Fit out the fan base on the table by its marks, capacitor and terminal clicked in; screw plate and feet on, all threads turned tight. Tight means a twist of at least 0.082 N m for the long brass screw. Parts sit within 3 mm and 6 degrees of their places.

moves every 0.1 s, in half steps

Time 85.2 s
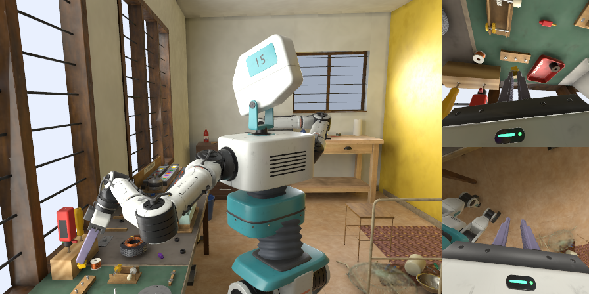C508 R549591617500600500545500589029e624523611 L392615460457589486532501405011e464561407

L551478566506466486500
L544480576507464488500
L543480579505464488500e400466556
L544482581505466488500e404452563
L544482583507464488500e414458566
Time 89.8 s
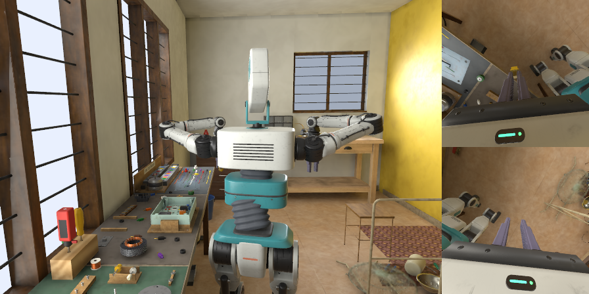C508 R626592637500600500597500525029e670523579 L501592672500600500570500428011e427533642

R500500500 B542497420
B541497422
B540497424
B538497428
R500500500 B535498432
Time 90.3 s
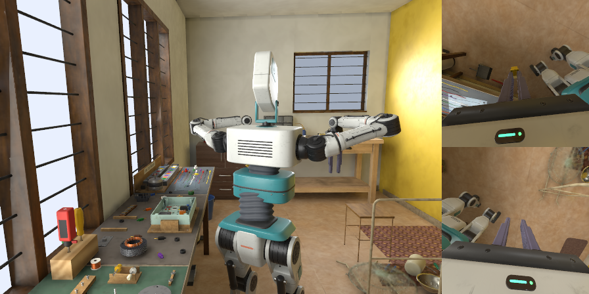C508 R652592629500600500600500496029e678523560 L542592698500600500546500411011e464533691

B533498437
L498498499 B530498442
B527499448
B524499454
R498500501 B521499460
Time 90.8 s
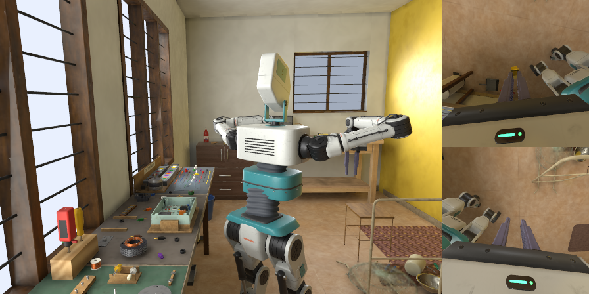C508 R669591619500600500597500476029e679523545 L575592709500600500528500404011e498533718

L498500501 B517500467
B514500474
R498498501 B510500482
B506500489
hold
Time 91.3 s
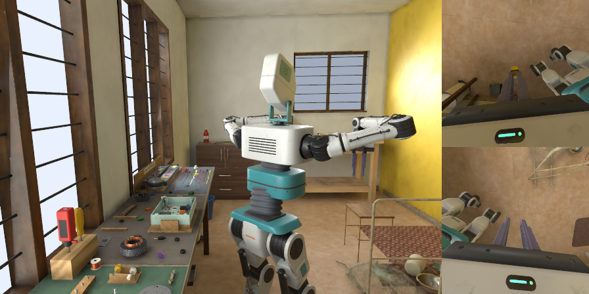C508 R674592614500600500595500469029e679523539 L587592711500600500520500402011e514533728

L498500499 B503500503
B506500509
B511500515
B516500521
R501500502 B521500527
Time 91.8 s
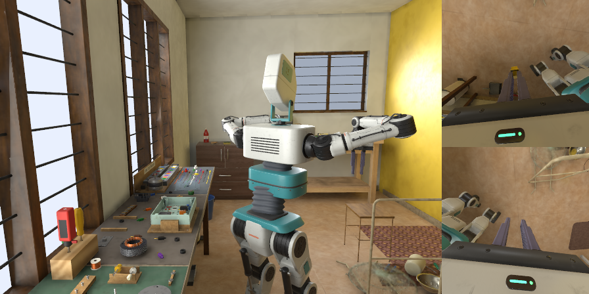C508 R677591624500600500597500474029e685523547 L585592716500600500525500403011e512533728

L499500502 B525501532
B529501537
R499500502 B533501543
B536502548
B540502553
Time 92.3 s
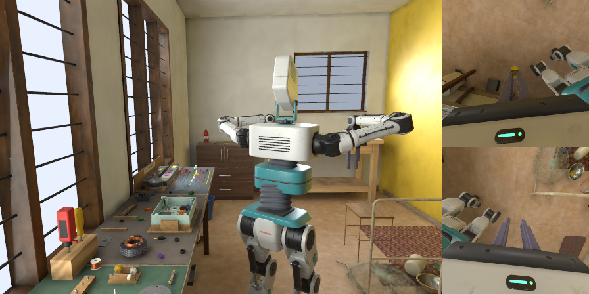C508 R684591655500600500599500490029e703523579 L578592731500600500540500409011e504533732

B543502558
B547503562
R501502502 B550503566
L498502501 B552503569
B555504573
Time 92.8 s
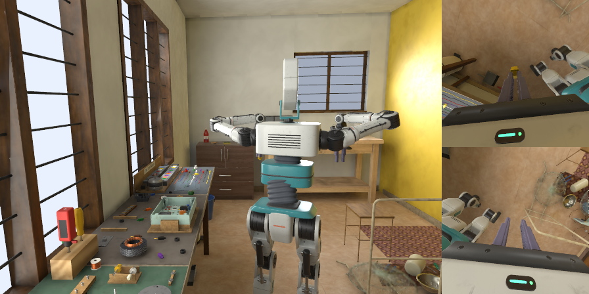C508 R684592704500600500599500514029e721523633 L563592751500600500562500421011e492533734

B557504576
B559504578
B561505580
B562505582
B563505584
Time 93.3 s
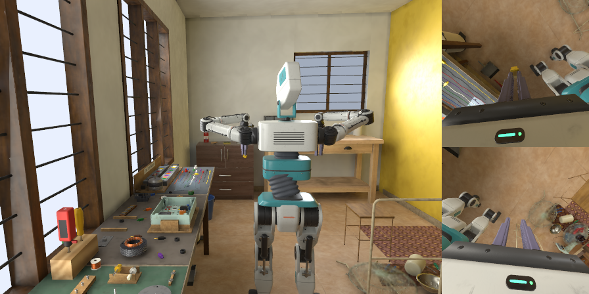C508 R667592762500600500590500543029e724523704 L538592771500600500582500443011e475533733

R498498501 B564505585
B564505585
B564505585
B564505585
B564505585
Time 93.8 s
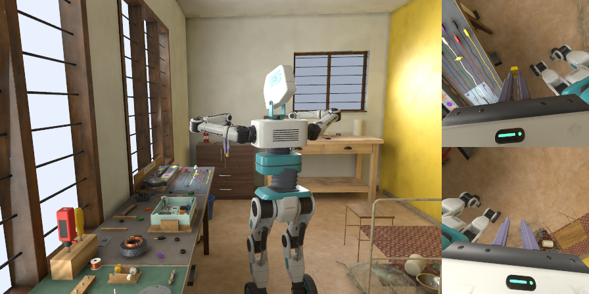C508 R632592815500600500571500570029e704523779 L506592782500600500596500473011e459533726

B563505583
B561505582
B560504580
B558504578
B557504575
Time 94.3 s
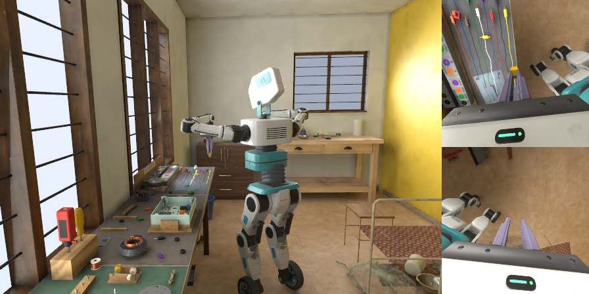C508 R584592853500600500547500588029e664523840 L475592783500600500600500503011e447533715

B554504571
B551503568
B548503565
B546502561
R502500499 B543502556
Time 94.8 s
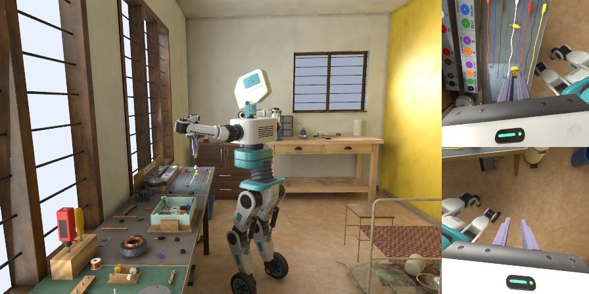C508 R539592871500600500524500597029e617523879 L450592777500600500596500528011e439533704

B539502551
B535502546
B531501541
B527501536
L501500502 B523500531
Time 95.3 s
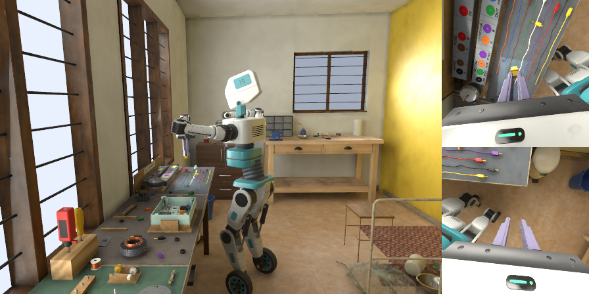C508 R508592877500600500508500600029e582523898 L434592769500600500591500543011e435533695

B519500525
B514500519
R502500499 B510500513
B505500507
R502500501 L501498502
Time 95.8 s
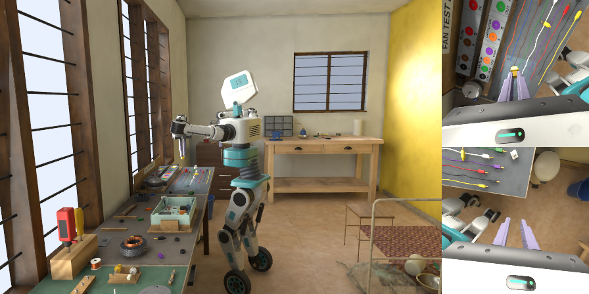C508 R497592878500600500503500600029e567523904 L430592766500600500588500547011e435533692

hold
hold
hold
hold
R491506499500504500503 L502502485498502499500
R477514494500510500500 L506504465
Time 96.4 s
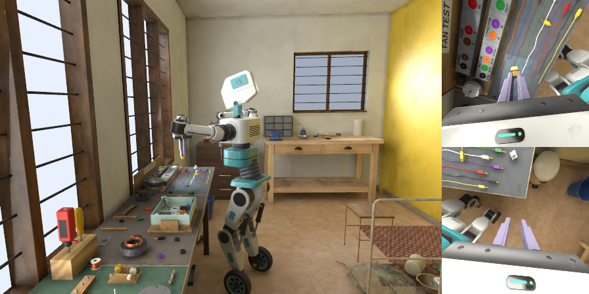C508 R496593877500600500505500600029e567523904 L430592765500600499589500547011e435533692

R458524492500520500500 L508508439495504497500
R442530488500528500500 L510510417491508497500
R433536487500532500500 L514512404488510495500
R427540487500534500500 L514514395488510495500
R425542487501536502500 L515514393488510493500
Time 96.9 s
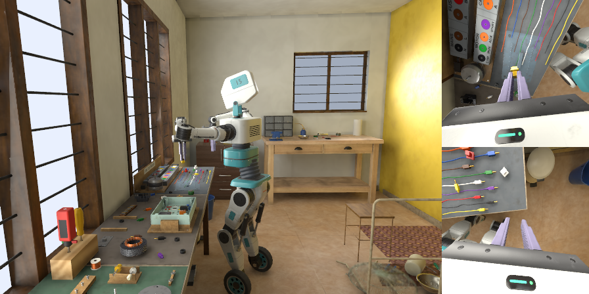C508 R479602874501600500532500595032e550522902 L434595740503600491592501540011e445539676

R424542485501536502500e425502479 L515512393488510493500
R427542487501534502500e425504475 L516512395488510495500
R427540487501534502500 L514512395486508496500
R427540487501534502500 L514512395486508496500
R427540487501534502500 L513512398488510495500e573520457
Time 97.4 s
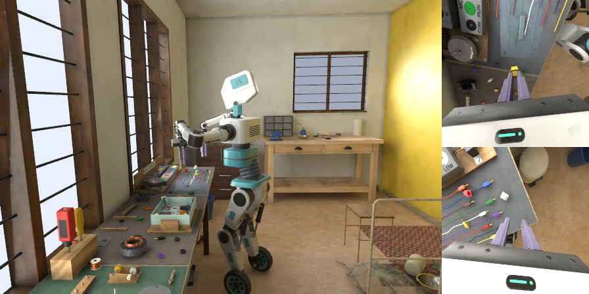C508 R459613871501600500561499579032e529525895 L438598712507598480595500531011e463548660

R431538486501534502500 L513512398489510497500e580508461
R435536486501532502500 L514512395487510498500e585492464
R443534490501526502500 L513512393487510498500e589478469
R452530494501522502500 L513512393487510498500e592464478
R467526495501516502500 L514512395487510498500e588446486
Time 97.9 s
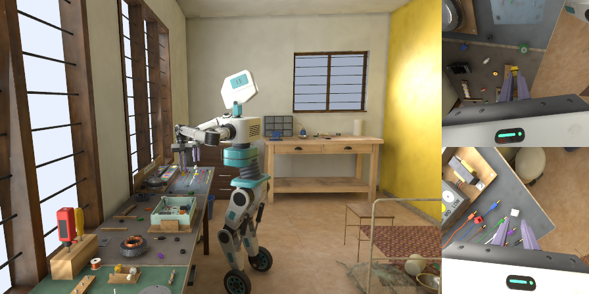C508 R444622868501600500579500561032e514532886 L442602683507595469597500523011e487545651

R482522497501508502500 L514512395487510498500e586436493
R491514499 L513510393487510498500e576440502
R496508501 L513510393487510500500
R500506500 L512510396489510499500
L512512396489510499500
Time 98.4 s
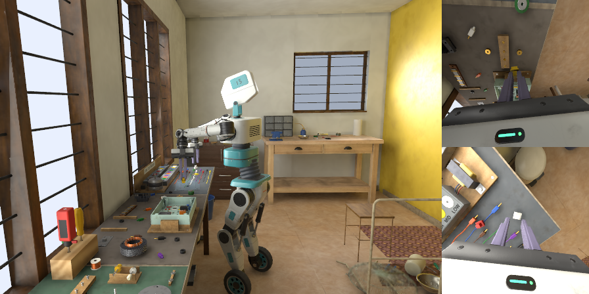C508 R442625867500600500581500559032e511535885 L445605654506591458599500513011e508532652

R500502500 L513512393487510500500
L513512393487510500500e542492508
L512512396487510500500e538496507
R500500500500502500500 L512512396487510500500e531496507
L513510400487508500500e523498506
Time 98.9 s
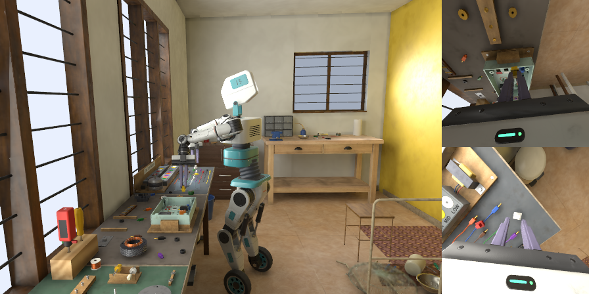C508 R442626867500600500581500559032e511535885 L449608625502585448600500504011e519530654

R500498500500500500500 L511510407487508500500e516502504
L509510420489508499500
L507510435492506500500
R500500500 L505512455494504502500
L503514474496504501500
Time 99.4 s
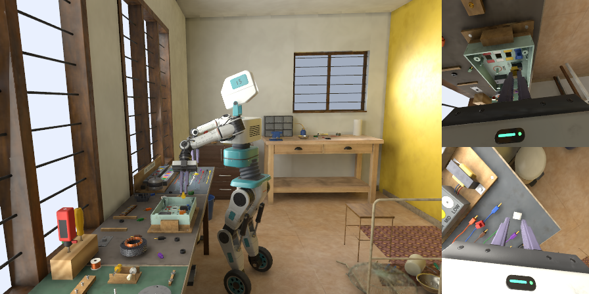C508 R442626867500600500581500559032e511535885 L451611607499581442600500499011e521530654

L501512489
L499510496
hold
hold
L501500502
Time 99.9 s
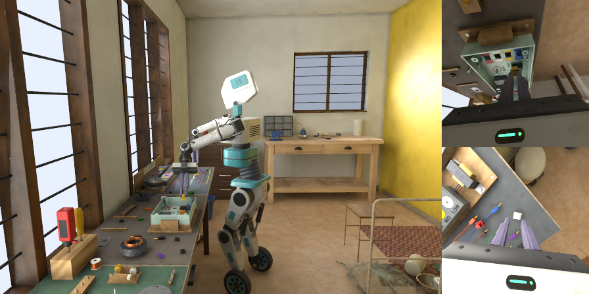C508 R442626867500600500581500559032e511535885 L451613606499581441600500498011e521531654

hold
hold
hold
R501506502500502500500 L497502503
R500512506500504500500 L492506507
R499522511500504500500 L486512510
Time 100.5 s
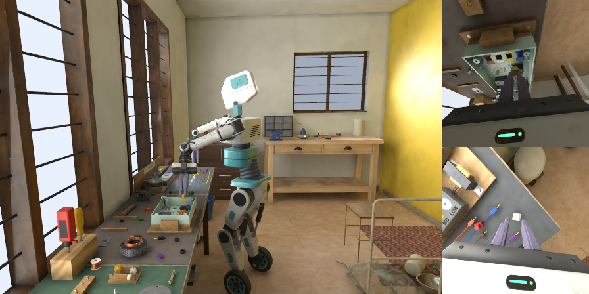C508 R442627868500600500582500558032e511535885 L450614607499581441600500498011e520531654

R499532511500504500500 L485516511
R499536509500504500500 L486526510500502500500e486516494
R500534506500504500467 L490534509e486518494
R499522504 L493536504e486516494
R501510502 L498534501
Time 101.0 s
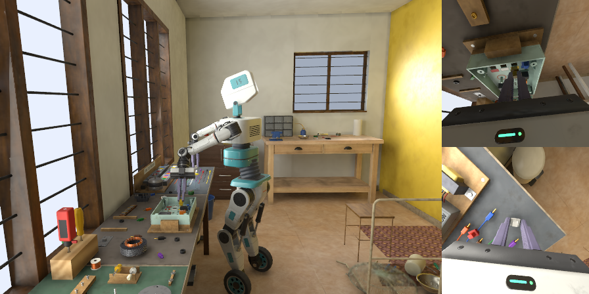C508 R442635870500600500584500555020e510540885 L447622609498581441600500497011e516534652

L500526500
L501518502
R500502500 L501514502
L500514500
L500512500
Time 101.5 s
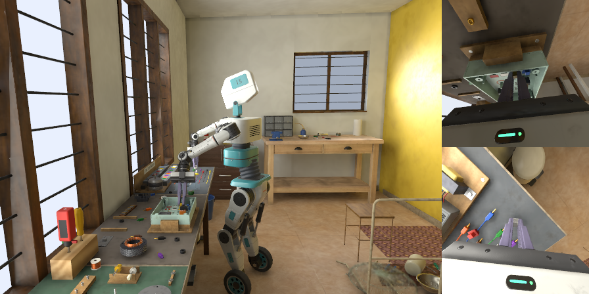C508 R442635870500600500584500555012e510540885 L447627609498581441600500497011e514536652

L500510500
L500508500
hold
L500502500
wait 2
L500502500500500500510
L500502500500500500508
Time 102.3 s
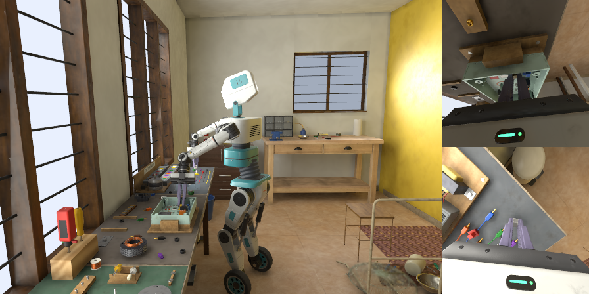C508 R442635870500600500584500555012e510540885 L447628609498581441600500497011e514536652

hold
hold
hold
hold
R500496500 L500494500
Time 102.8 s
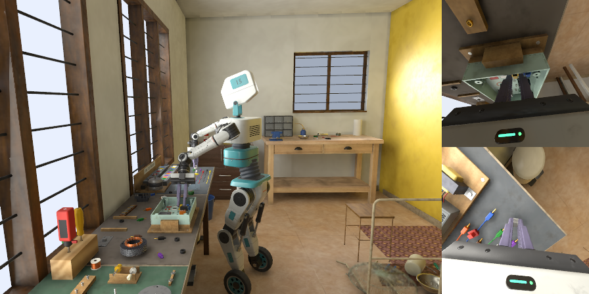C508 R442635870500600500584500555012e510540885 L447628609498581441600500497019e514536652

R500488500 L500484500
R509472501 L500468500e509492503
R524456503 L501452502e516488505
R542446506 L499446511502498499513e516484505
R561444508 L498452528502496499500e507486504
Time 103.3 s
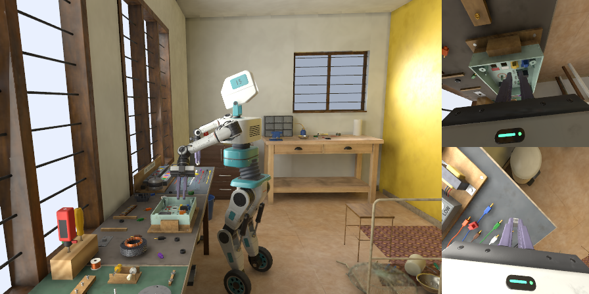C508 R449625871499600500584500555012e516534889 L447617611499581442600500498019e517533653

R576444510e568450538 L495468552504492499500e496492501
R583444510e576452535 L495484579506488500500e484500496
R585444512e579460532 L492498597506484500500e469506493
R585444512e582466529 L490504605508484500500e460510493
R585444512 L491506607508484500500e458512492
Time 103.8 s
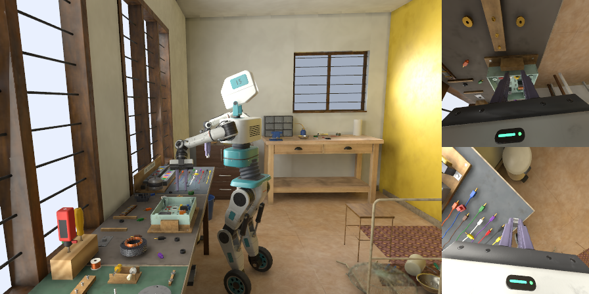C508 R471610874499600500584501555012e537522898 L445614635505585447599500510032e511533652

R585444512 L493504607509484501500e450516494
R583446512 L491504607509484501500e446522494
R581448511 L491504607509482501500
R572452509 L489504608509482503500
R561460508 L489504608507484504500
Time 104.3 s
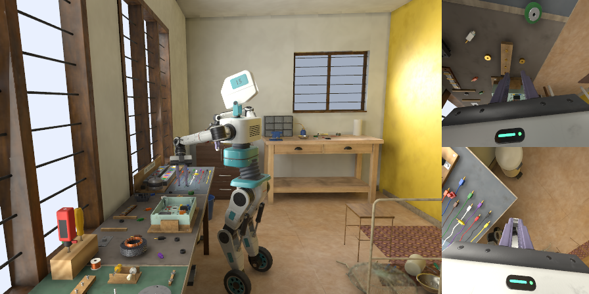C508 R492596877499600500584501555012e561519903 L443615664511588455597502526032e496538651

R546470507 L491504607507484504500
R528480504 L489504608509484503500e419526516
R515488502 L489502608509484503500e419528521
L491502607509484503500
L491502607509482503500
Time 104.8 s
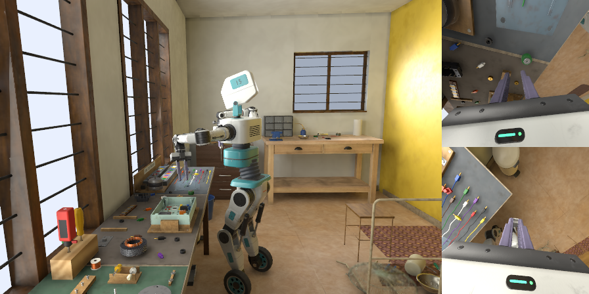C508 R498592877500600500584500555012e568520903 L440616694513592463592503540032e474544655

L489504608507482504500
L487504608507484504500
L489504608509484503500
L489502608509484503500
L489502608509484503500
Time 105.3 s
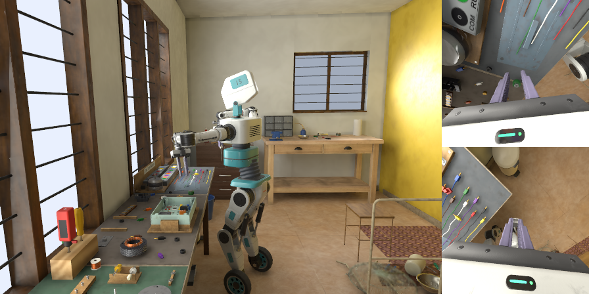C508 R498592877500600500584500555012e568520903 L437617723515595471585503553032e451549669

L490502610509484503500e433508569
L490502610507482504500e438504571
L489502608507482504500
L489504608509484503500
L489502608510484505500
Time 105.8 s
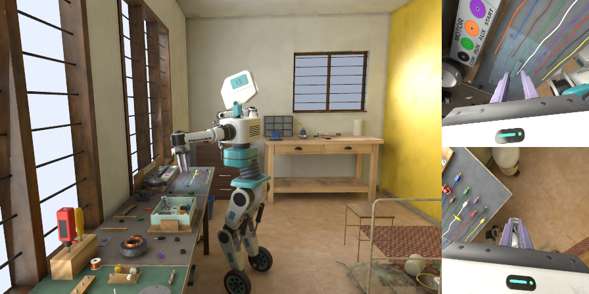C508 R498592877500600500584500555012e568520903 L434617753516597480575501566032e435551690

L489502608508484506500
L488504606508484506500
L487506608508484506500
L487506608506484506500
L487506607506484506500e484500584
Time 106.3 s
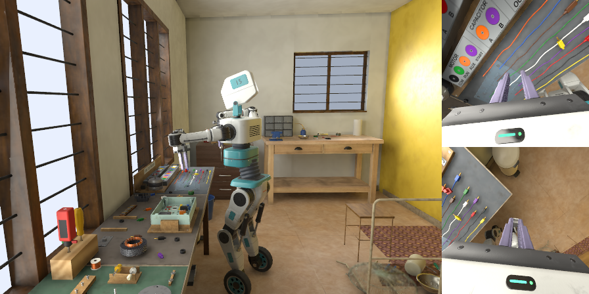C508 R498592877500600500584500555012e568520903 L431619782513598488564501577032e426554713

L487506607507484508500e490498583
L487506607507484508500e495502587
L487508607507484508500e501504592
L487508607507484508500e507500590
L487508607507484508500
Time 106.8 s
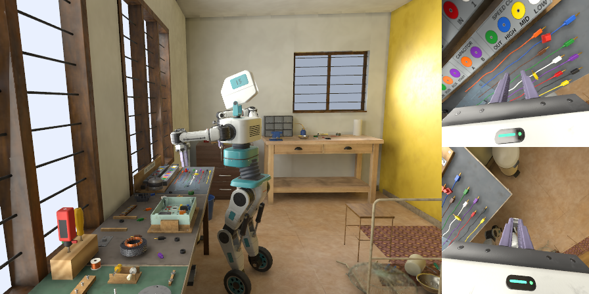C508 R497592877500600500584500555012e568520903 L427620812508599494551501586032e426554738

L485506607507484508500
L486506605507486508500
L487506600505486509500
L488506590504486507500
L488506577504488507500
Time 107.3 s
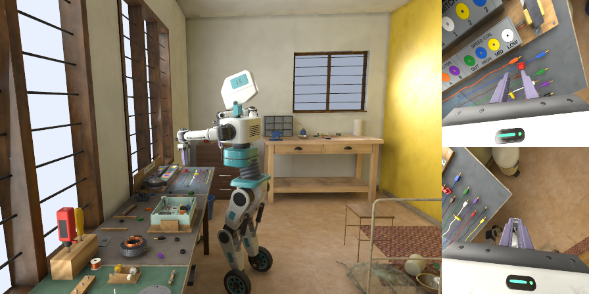C508 R498592878500600500584500555012e568520903 L424622838503600498538501592032e433554763

L488508558504492507500
L492512536504496505500
L495514518
R500500500 L498512507
L498508501
